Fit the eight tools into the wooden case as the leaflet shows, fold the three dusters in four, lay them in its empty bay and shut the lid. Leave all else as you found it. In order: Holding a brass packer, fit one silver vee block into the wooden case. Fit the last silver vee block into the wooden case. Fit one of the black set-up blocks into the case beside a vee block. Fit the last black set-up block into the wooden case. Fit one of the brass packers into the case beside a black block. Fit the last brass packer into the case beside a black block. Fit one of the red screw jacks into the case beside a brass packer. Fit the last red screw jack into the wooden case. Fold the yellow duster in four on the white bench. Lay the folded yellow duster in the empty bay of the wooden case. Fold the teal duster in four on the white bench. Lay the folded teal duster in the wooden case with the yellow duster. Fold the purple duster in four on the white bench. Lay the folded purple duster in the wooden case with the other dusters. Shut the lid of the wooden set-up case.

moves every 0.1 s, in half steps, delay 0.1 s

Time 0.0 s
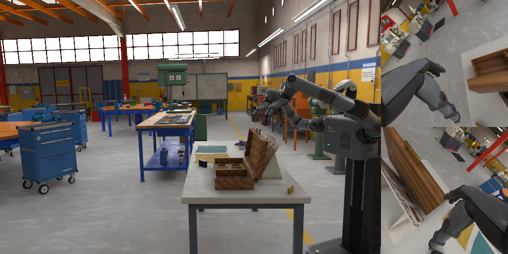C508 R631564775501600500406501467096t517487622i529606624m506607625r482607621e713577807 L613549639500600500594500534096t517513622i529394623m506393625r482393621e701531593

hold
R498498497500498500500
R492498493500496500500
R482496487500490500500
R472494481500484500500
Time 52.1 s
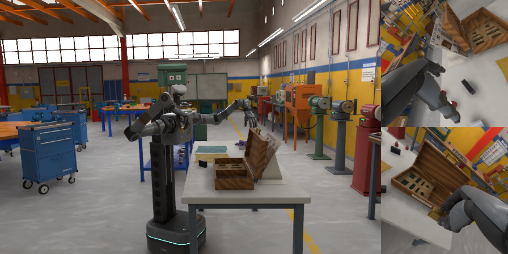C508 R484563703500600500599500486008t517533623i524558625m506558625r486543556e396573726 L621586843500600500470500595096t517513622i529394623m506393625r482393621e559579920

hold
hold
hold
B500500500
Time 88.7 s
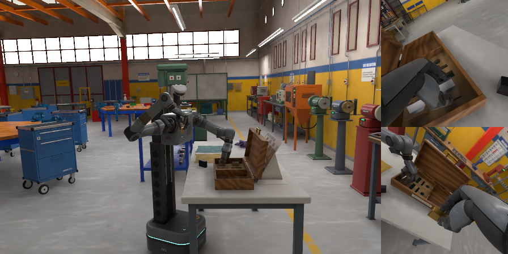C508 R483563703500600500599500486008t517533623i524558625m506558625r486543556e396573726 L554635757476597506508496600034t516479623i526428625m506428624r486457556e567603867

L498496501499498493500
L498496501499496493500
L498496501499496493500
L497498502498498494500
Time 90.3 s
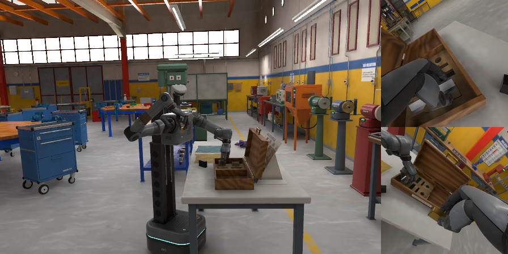C508 R483563703500600500599500486008t517533623i524558625m506558624r486543556e396573726 L553636757484599504505496600034t517479623i526428625m506428624r486457556e567603868

L500500500
L500500500499500498500
L498498501
hold
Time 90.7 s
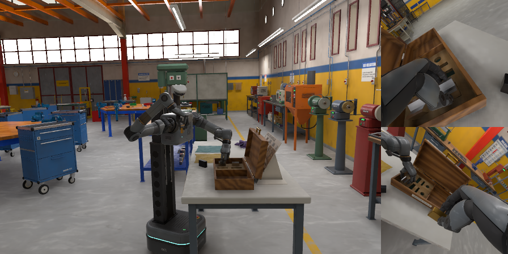C508 R483563703500600500599500486008t517533623i524558625m506558624r486543556e396573726 L553637757484599504505497600034t517479623i526428625m506428624r486457556e567604868

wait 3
L500498500
L500500500
L498502501
L500502503
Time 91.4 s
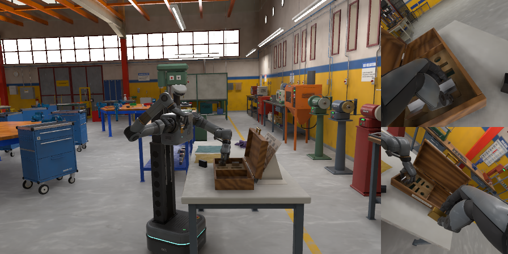C508 R483563703500600500599500486008t517533623i524558625m506558624r486543556e396573726 L553637757484599504505497600034t517479623i526428625m506428624r486457556e567604868

L500502503
L500502500
L500500500
L498498501
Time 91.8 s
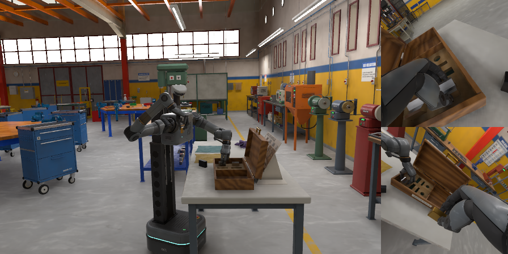C508 R483563703500600500599500486008t517533623i524558625m506558624r486543556e396573726 L553639757484599504504497600034t517479623i526428625m506428624r486457556e566605869

hold
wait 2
L500500503t501484496i499509498m500508497
Lt500499500i500501500m500501500
L498498501t500501500i500499500m500499500
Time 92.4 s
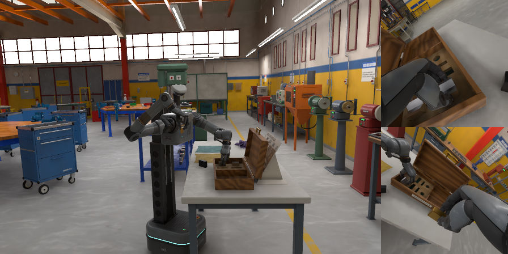C508 R483563703500600500599500486008t517533623i524558625m506558624r486543556e396573726 L553639757485599504504497600034t517479623i526428625m506428624r486457556e566605869

Lt500501500i500498500m500498500
L500498500t501501500i500497500m500498500
Lt501501500i500497500m500497500
Lt500503500i500497500m500497500r500501504
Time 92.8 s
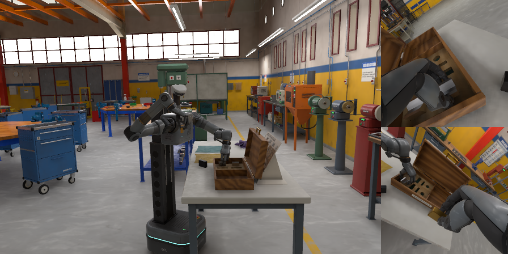C508 R483563704500600500599500486008t517533623i524558625m506558624r486543556e396573726 L553639757485599504505497600040t517482623i526426625m506426624r486457556e566605869

Lt500502500m500498500r500503506
Lt499501500r500502507
Lt500499500r500501506
Lr500500504
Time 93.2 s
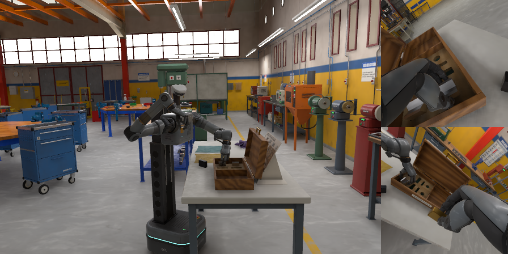C508 R483563703500600500599500486008t517533623i524558625m506558624r486543556e396573726 L553639757485599504505497600045t517484623i526423625m506424625r487460562e566605869

Lt500499500r500500503
hold
hold
L500496500
L500492500
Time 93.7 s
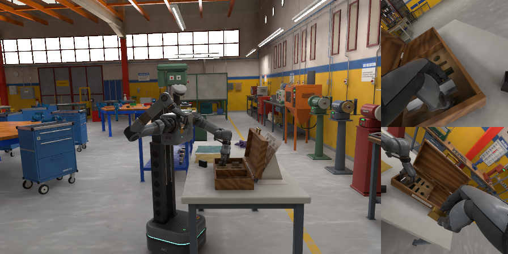C508 R483563703500600500599500486008t517533623i524558625m506558624r486543556e396573726 L553639757485599504505497600044t517483623i526423625m506424625r487460566e566605869

L498486501
L498482501
L500472500
L501462502
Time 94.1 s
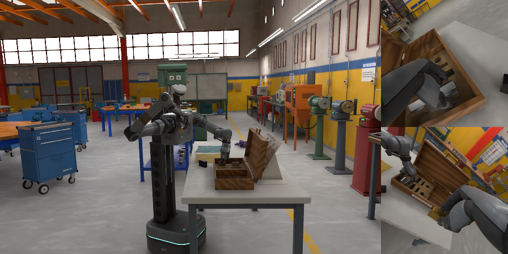C508 R483563704500600500599500486008t517533623i524558625m506558624r486543556e396573726 L553636757485599504505497600044t517484623i526423625m506424625r487460566e567604868

L498452501
L495448504500504500500t500502500i500497500m500497500
L488448507499510498500t500503500m500496500
L480454511499514498500m500497500
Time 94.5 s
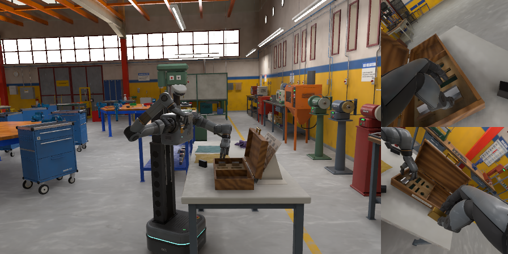C508 R483563703500600500599500486008t517533623i524558625m506558624r486543556e396573726 L552624758485599504508497600047t517485623i526421625m506421625r487460566e569599867

L471466515500520497500
L464480519499526496500
L457490524496530495500
L454498526496532495500
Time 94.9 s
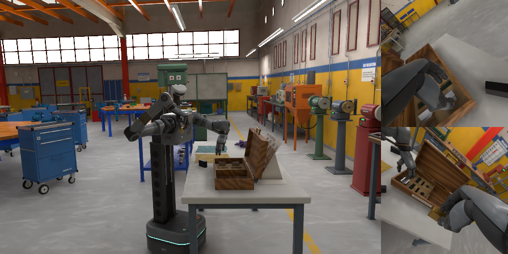C508 R483563703500600500599500486008t517533623i524558625m506558624r486543556e396573726 L546619761489599505523498597049t517486623i526421625m506420625r487460566e570597867

L450500527496534495500
L450502527498536497500
L452502526498536497500
L452500526496534495500
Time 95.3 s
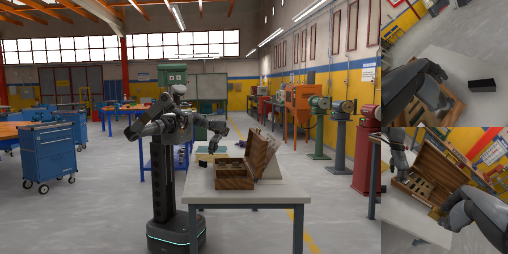C508 R483563704500600500599500486008t517533623i524558625m506558624r486543556e396573726 L535619767493600504547499588049t517486623i526421625m506420625r487460566e570598869

L452500526496534495500
L452502526496534495500
L453504525496532495500
L457508524498530497500
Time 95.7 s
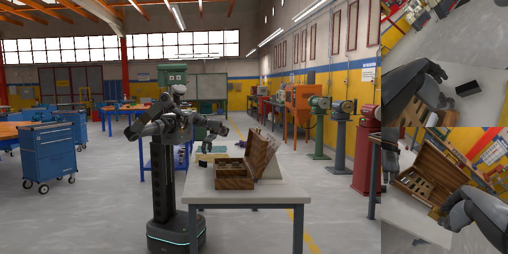C508 R483563704500600500599500486008t517533623i524558625m506558624r486543556e396573726 L525620772498600502568500574049t517486623i526421625m506420625r487460566e570598869

L465516517498526497500
L473522514499520498500
L483524511499512498500
L491524507500506500500
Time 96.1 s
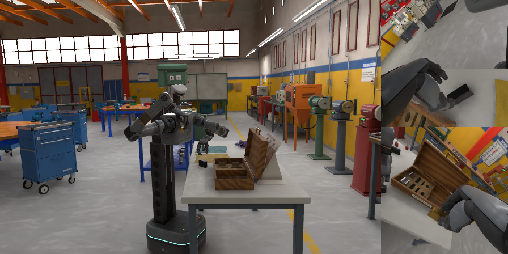C508 R483563703500600500599500486008t517533623i524558625m506558624r486543556e396573726 L518624776501600501580499560049t517486623i526421625m506420625r487460566e569600869

L497520502
L500514500
L500506500
hold
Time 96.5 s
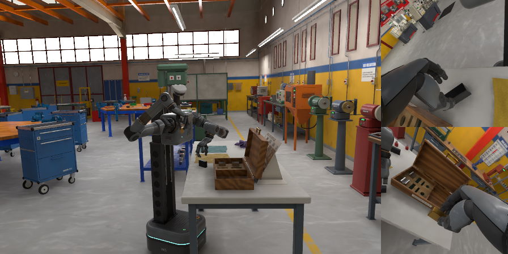C508 R483563703500600500599500486008t517533623i524558625m506558624r486543556e396573726 L518627776501600501580499560049t517486623i526421625m506420625r487460566e568602869

hold
L500504500t500495500i500504500m500505500
L500508500t500491499i500504499m500504499
L500514500t500498500i500502500m500502500
L500520503500500497500t500495500i500503500m500503500
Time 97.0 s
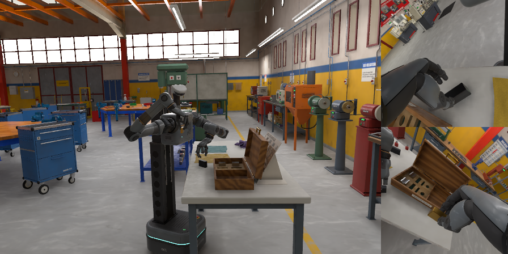C508 R483563704500600500599500486008t517533623i524558625m506558624r486543556e396573726 L518628776501600501580499560042t517482623i526423625m506423624r487460566e568602869

L500526503t501486498i499508499m500508499r500500498
L500530500t500498500i500502500m500502500r500500501
L500530500t500504500i500498500m500498500r500500501
L500528500t499509501m500496501
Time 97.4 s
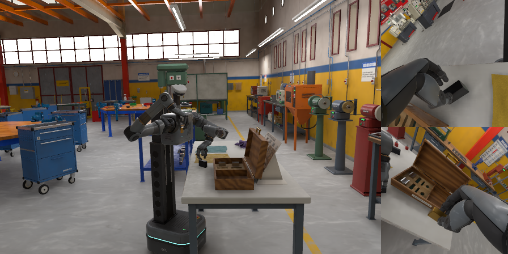C508 R483563704500600500599500486008t517533623i524558625m506558624r486543556e396573726 L518634776502600501580498560027t518473622i526429624m506429624r487460566e567604870

L500522500
L500518500
L500512500
L501506502
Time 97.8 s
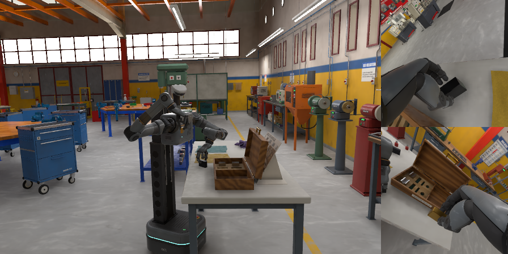C508 R483563704500600500599500486008t517533623i524558625m506558624r486543556e396573726 L518639776502600501580498560040t517481623i526425625m506425625r487460567e566606871

L500502503
hold
hold
L500500500
